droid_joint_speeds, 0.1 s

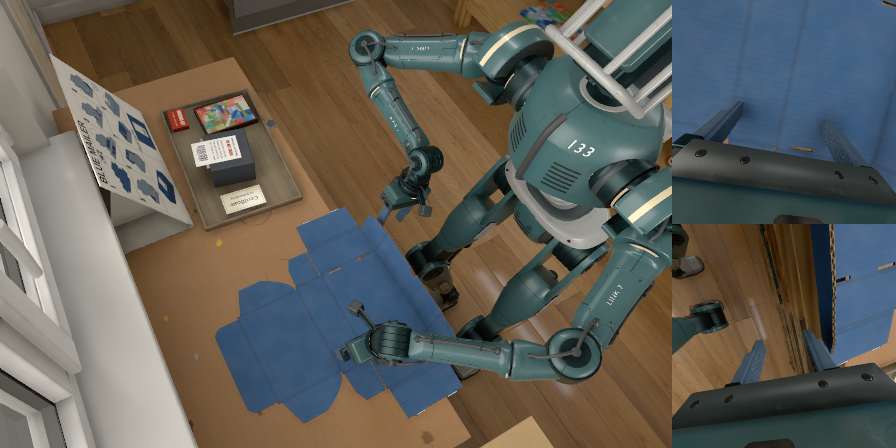R joints 70 48 -105 133 43 -79 4, 332 -153 26, 29 0 -96, 96 -1 29, 54. L joints 71 26 -89 66 96 -63 -55, 553 88 18, 0 -38 -93, -100 0 0, 109. Torso joints 399. Base. Camera 865 383 1156, -30 -44 -85, -87 48 6

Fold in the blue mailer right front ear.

[0.04, 0.04, 0.01, -0.06, -0.09, 0.07, -0.10, 0.51, 0.00, 0.00, 0.00, 0.00, 0.00, 0.00, 0.00, 0.00, 0.000, 0.000, 0.000, 0.00]
